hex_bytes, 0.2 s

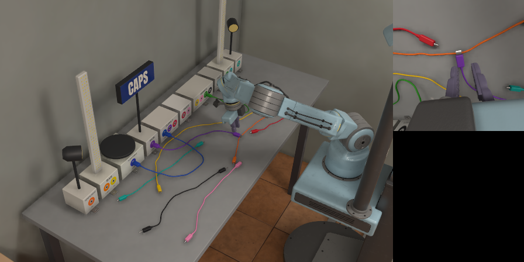R 180 1233 1524, 21 97 -12, -48 -1 -88, 23. Base. Camera 1286, 1 64 77, 100 -1 0

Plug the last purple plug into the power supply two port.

8197EA8117EB7FE84AAF9800800800
